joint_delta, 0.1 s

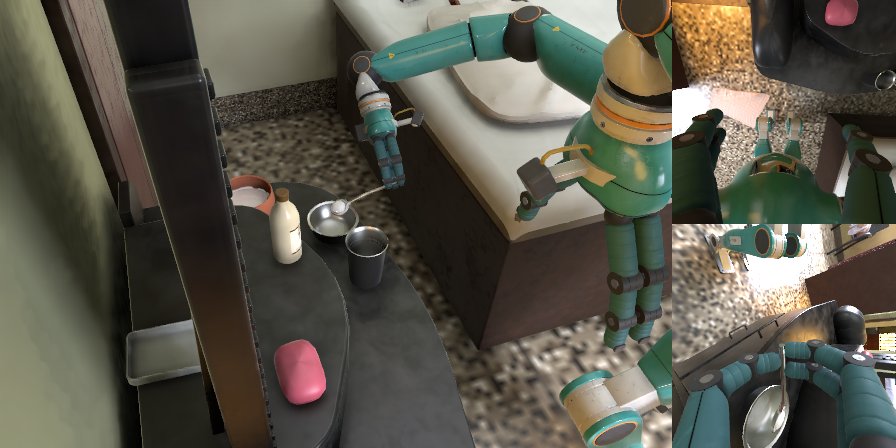R joints 2 92 15 69 -32 93 79, 384 -506 663, 2 80 -60, 29 57 77, 1, tips 0 -11 130, 12 7 131, -12 7 130. L joints 162 43 -76 83 -55 107 -8, 439 -17 992, 0 0 -100, 0 -100 0, 126, tips 0 75 145, 12 -74 147, -12 -74 147. Torso joints 211. Camera 737 242 1370, -22 -68 -70, -95 31 -1

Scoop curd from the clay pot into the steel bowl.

R574557406491496516566499t500505497i500495498m500496498
